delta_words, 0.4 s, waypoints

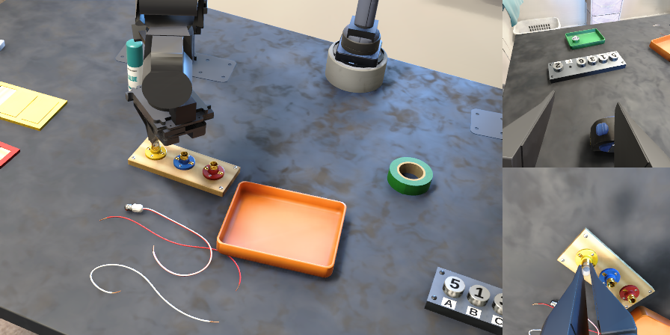R -94 660 818, -1 100 -1, 86 2 51, 10. L 470 600 686, -57 42 -71, -71 19 68, 75. Camera 705, 4 66 75, 100 -6 0

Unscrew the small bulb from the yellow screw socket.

R tipaway 1 ccw 50 close 4 L right 0
